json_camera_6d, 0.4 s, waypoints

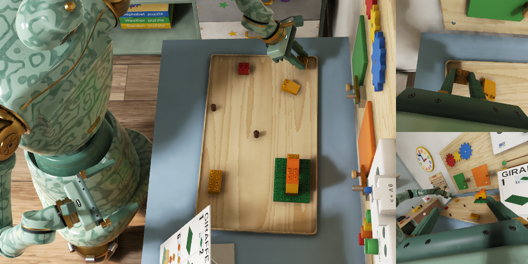R -178 124 1535, 87 -44 23, 49 81 -32, 110. L 301 -209 1917, 67 49 55, -27 86 -44, 30. Base. Camera 2356, -10 -48 -87
{"right": {"position": [-0.178, 0.124, 1.535], "rotation": [0.046, -0.386, -0.921, 0.488, 0.813, -0.317], "gripper": 0.110}, "left": {"position": [0.301, -0.209, 1.917], "rotation": [0.689, -0.142, -0.711, -0.273, 0.858, -0.435], "gripper": 0.030}, "base": [0.000, 0.000, 0.000]}

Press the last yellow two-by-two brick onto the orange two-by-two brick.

{"right": {"position": [-0.178, 0.124, 1.535], "rotation": [0.045, -0.386, -0.921, 0.488, 0.813, -0.317], "gripper": 0.110}, "left": {"position": [0.288, -0.198, 1.834], "rotation": [0.641, -0.033, -0.767, -0.428, 0.814, -0.393], "gripper": 0.000}, "base": [0.000, 0.000, 0.000]}
